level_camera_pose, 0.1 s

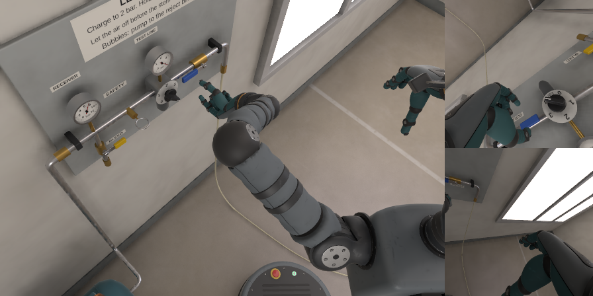R 423 540 430, 0 100 0, -2 0 100, 96, tips 15 -12 123, 21 106 124, 4 106 125, -13 107 122, -28 104 102. L 14 744 603, -73 0 69, 0 -100 0, 30, tips 15 -15 124, 15 -78 125, 6 -43 74, -10 -40 67, -22 -39 59. Camera 1866, 8 87 49, 100 -9 0
R606635358500600500498500600096t500500500i500500500m500500500r500500500l500500500 L504686401427500569500400500030t500500500i500500500m500500500r500500500l500500500

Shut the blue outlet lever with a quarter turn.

L501686405428500570500400500031t500501500m500500499
